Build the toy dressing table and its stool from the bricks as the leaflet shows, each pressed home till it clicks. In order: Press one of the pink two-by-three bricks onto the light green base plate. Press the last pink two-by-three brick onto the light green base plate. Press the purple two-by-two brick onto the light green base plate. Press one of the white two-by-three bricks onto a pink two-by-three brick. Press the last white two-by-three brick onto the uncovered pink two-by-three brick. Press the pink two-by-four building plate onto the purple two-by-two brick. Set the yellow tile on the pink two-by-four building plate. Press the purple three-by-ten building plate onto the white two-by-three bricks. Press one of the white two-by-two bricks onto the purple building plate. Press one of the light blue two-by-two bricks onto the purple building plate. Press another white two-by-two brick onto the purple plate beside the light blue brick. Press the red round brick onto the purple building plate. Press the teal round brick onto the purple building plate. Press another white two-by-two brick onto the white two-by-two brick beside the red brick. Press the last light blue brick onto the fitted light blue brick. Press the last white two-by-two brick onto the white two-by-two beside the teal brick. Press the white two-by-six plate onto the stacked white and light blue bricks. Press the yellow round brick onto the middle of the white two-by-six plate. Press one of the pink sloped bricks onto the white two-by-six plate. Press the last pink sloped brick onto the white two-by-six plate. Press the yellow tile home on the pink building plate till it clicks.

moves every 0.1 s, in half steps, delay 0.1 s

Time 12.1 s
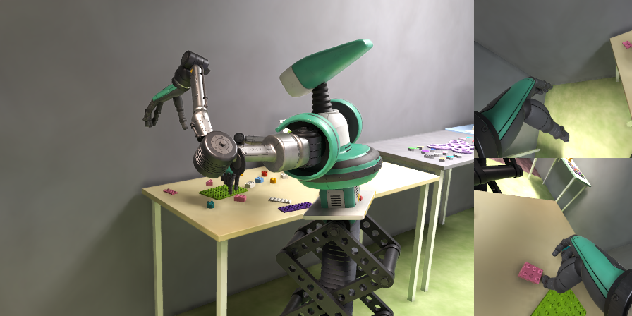C515 R499667723500600500468500405032t515515623i515579622m506545563r490542556l478542551e586615744 L448575609500600499592500460096t515512623i521394624m504394625r487393622l472396602e488582537

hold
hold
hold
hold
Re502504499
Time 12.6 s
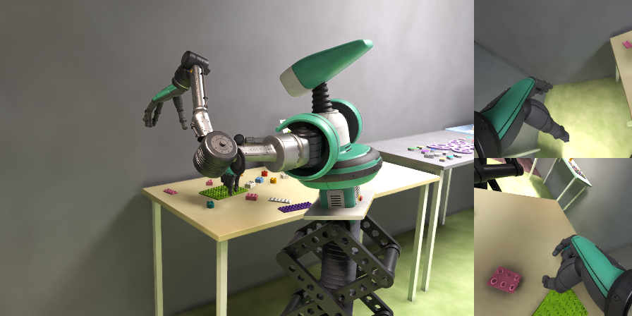C515 R499668723500600500468500405032t515515623i515579622m506545563r490543556l478542551e586616744 L448575609500600499592500460096t515512623i521394624m504394625r487393622l472396602e488582537

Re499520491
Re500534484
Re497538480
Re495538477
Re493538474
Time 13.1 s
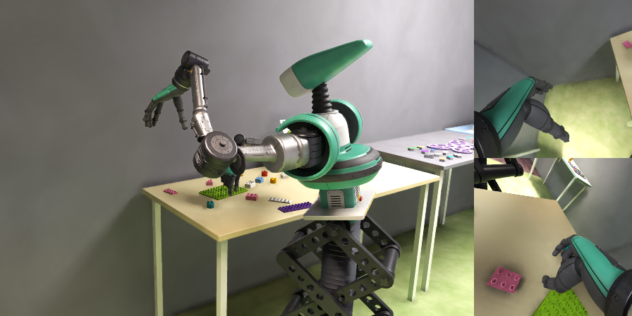C515 R499668723500600500468500405032t515515623i515579622m506545563r490543556l478542551e586622741 L448575609500600499592500460096t515512623i521394624m504394625r487393622l472396602e488583537

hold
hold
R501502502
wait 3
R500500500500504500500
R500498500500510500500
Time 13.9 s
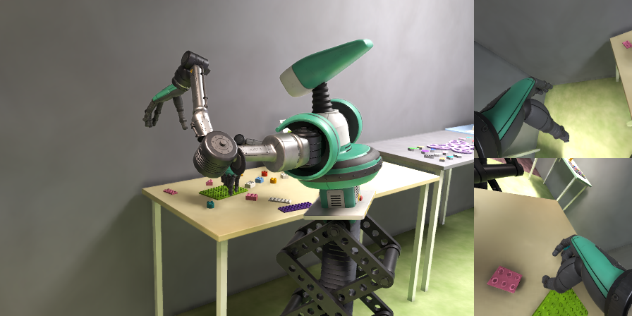C515 R499668723500600500468500405032t515515623i515579622m506545563r490543556l478542551e585627737 L448575609500600499592500460096t515512623i521394624m504394625r487393622l472396602e488582537

R502494499500516500500
R503490501500522500500
R505486501500530500500e529498506
R509484504500536500500
R513486506500540500500
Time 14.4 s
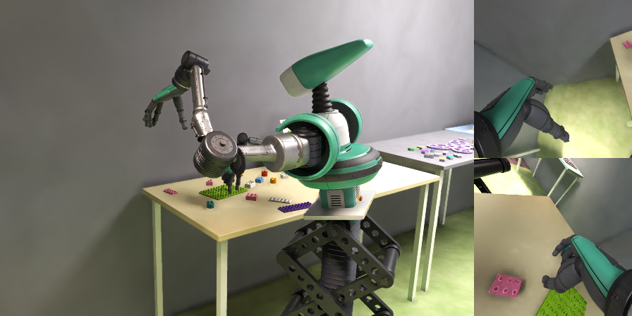C515 R500665723500600500454500411032t515515623i515579622m506545563r490543556l478542551e590627738 L448575609500600500592500460096t515512623i521394624m504394625r487393622l472396602e488582537

R517490508500540500500
R519496507498540501500
R520500506498538501500
R520502509500538500500
R520504509500538500500
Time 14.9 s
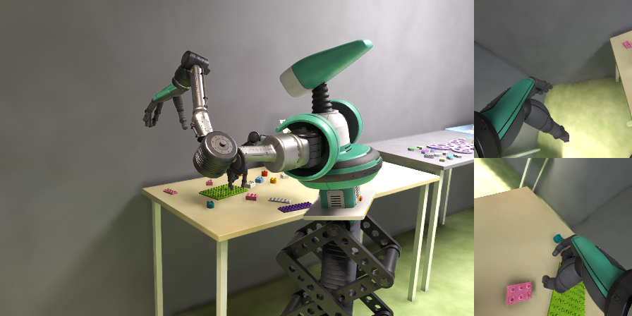C515 R504663725500600500426500433032t515515623i515579622m506545563r490543556l478542551e602624740 L448575609500600500592500460096t515512623i521394624m504394625r487393622l472396602e488583537

R519506507500540500500
R520506506500540500500
R520508506500540500500
R521508508500538500500
R519510507500538500500
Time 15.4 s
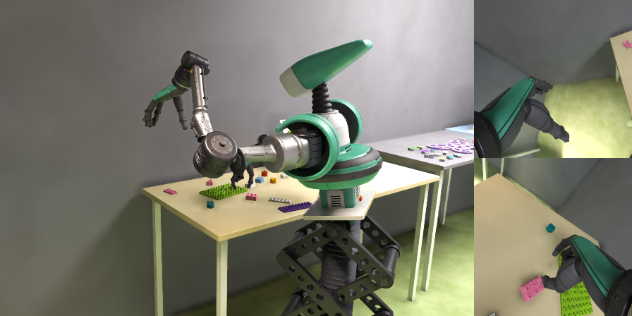C515 R509663727500600500408500462032t515515623i515579622m506545563r490543556l478542551e614618741 L448575609500600500592500460096t515512623i521394624m504394625r487393622l472396602e488583537

R519510507500538500500
R519510507500540500500
R519510507500540500500
R519510507500540500500
R519512507500538500500
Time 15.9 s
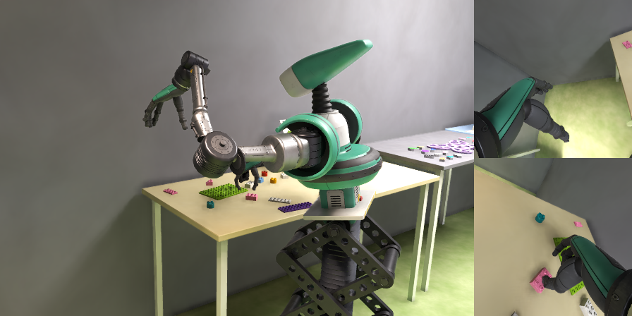C515 R513665729500600500400500495032t515515623i515579622m506545563r490543556l478542551e621615739 L448575609500600500592500460096t515512623i521394624m504394625r487393622l472396602e488583537

R516512507500534500500
R513510506500530500500
R509506504500522500500
R508506502500516500500
R503504501502508499500
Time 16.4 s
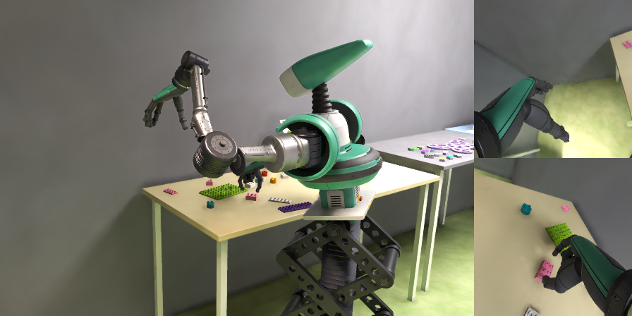C515 R517667730500600500403500523032t515515623i515579622m506545563r490543556l478542551e626620734 L448575609500600499592500460096t515512623i521394624m504394625r487393622l472396602e488583537

R503504501
hold
hold
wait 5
R499504498
hold
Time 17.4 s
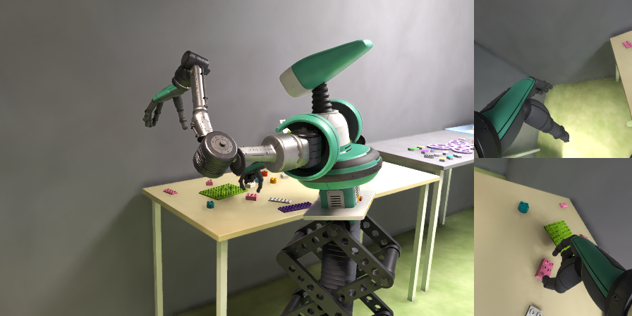C515 R518667731500600500404500526032t515515623i515579622m506545563r490543556l478542551e626621734 L448575609500600499592500460096t515512623i521394624m504394625r487393622l472396602e488583537

R500504500
hold
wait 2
R499520505t500492497i500504492m500499512r500497510l501497509
R497536511t500494493
R497544514498498501500i500503492
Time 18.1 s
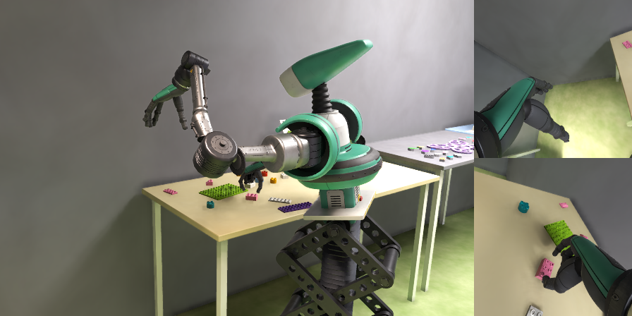C515 R518669731500600500404500526033t515513623i515579620m506544565r490542558l479541552e626621733 L448575609500600500592500460096t515512623i521394624m504394625r487393622l472396602e488583537

R498542513t500500494i501498493
R500534507t500505491i501496494
R501526502t501506491i501496496
R500514500t500506493i500496498
R500510500t500504497i500496500
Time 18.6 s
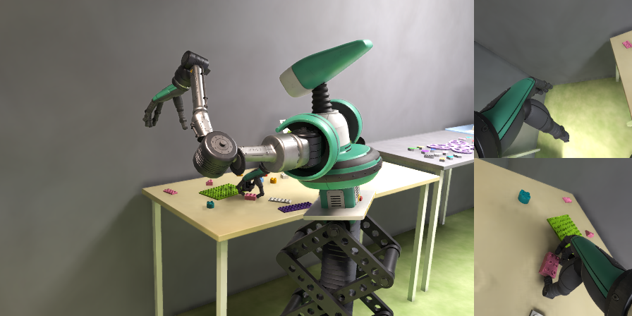C515 R517677733500600500403500525032t516514610i516578608m506544574r490540566l479539560e626624732 L448575609500600499592500460096t515512623i521394624m504394625r487393622l472396602e488583537

Rt500503499i500498500
Rt500504500i500496499m500500499r500500499l500501499
Rt500509499i501491497m500500497r500500497l500500498
Rt501513498i502488496l501500497
Rm500500497r500500497l501500497
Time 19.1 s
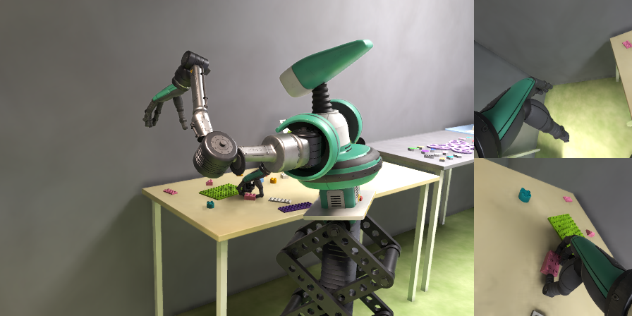C515 R518678733500600500403500525027t516517607i516575607m506544572r490540564l479539558e626624732 L448575609500600499592500460096t515512623i521394624m504394625r487393622l472396602e488583537

R500500500t501514496i502487496m500500497r500500497
R500492500m500500497r500500497l500500498
R497482499500498500500t501514496i502486496m500500497r500500497l500500498
R488476503500488500500m500500497r500500497l500501498
R475474508500478500500
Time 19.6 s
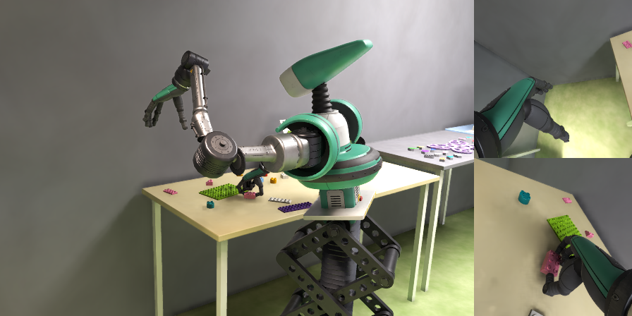C515 R517676733500600500403500524027t516518607i516575608m506544568r490540560l479539554e626623732 L448575609500600499592500460096t515512623i521394624m504394625r487393622l472396602e488583537

R458476516500470500500t501513496i502486495m500500497r500501498l500501498
R446480519500464500500
R439484523500460500500m500500497l500501498
R439486523500460500500m500501498r500501499
R438490521500460500500
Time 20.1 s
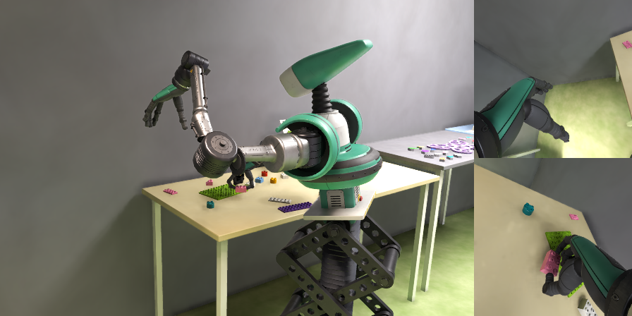C515 R505670737501600500400500495027t517518607i516575608m506544564r490541557l478541552e615619739 L448575609500600499592500460096t515512623i521394624m504394625r487393622l472396602e488583537

R438492521501460502500
R438492521501460502500r499501499l500501500
R438492521501460502500
R438494521501460502500
R438496521501460502500
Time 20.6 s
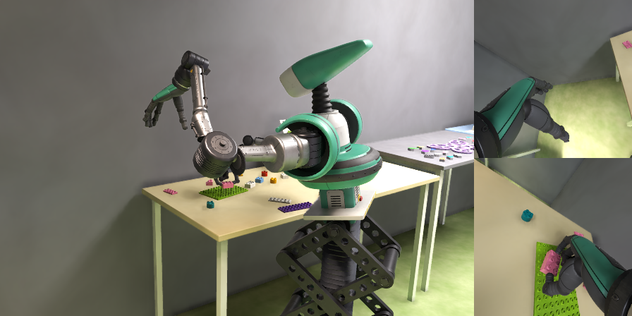C515 R491668742500600500407500465027t517518607i516575608m506545563r490542556l478542551e595626739 L448575609500600499592500460096t515512623i521394624m504394625r487393622l472396602e488583537

R438498521500460500500
R438500521500460500500
R446506519501464502500
R456512515501472502500
R476522510501482502500
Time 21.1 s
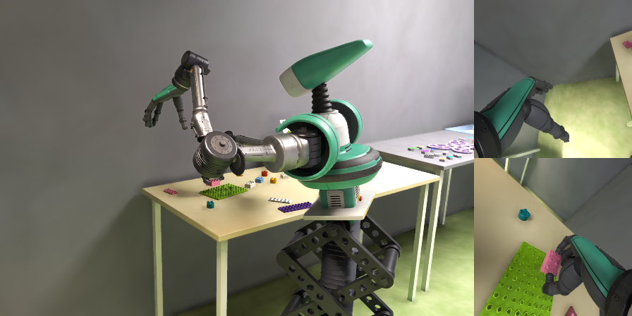C515 R475668748500600499426499433027t517518607i516575608m506545563r490542556l478542551e569624735 L448575609500600499592500460096t515512623i521394624m504394625r487393622l472396602e488583537

R489526505500490500500
R499524503
R498514501
R501508502
hold
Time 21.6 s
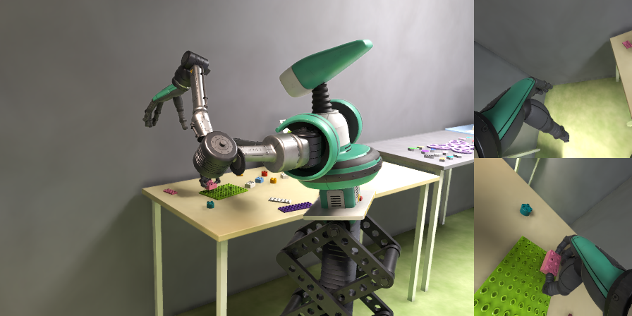C515 R472672748500600499430499428027t517518607i516575608m506545563r490542556l478542551e561622732 L448575609500600499592500460096t515512623i521394624m504394625r487393622l472396602e488583537

hold
hold
hold
R500502500500504500500
R500502500500508500500
R500502500501516502500
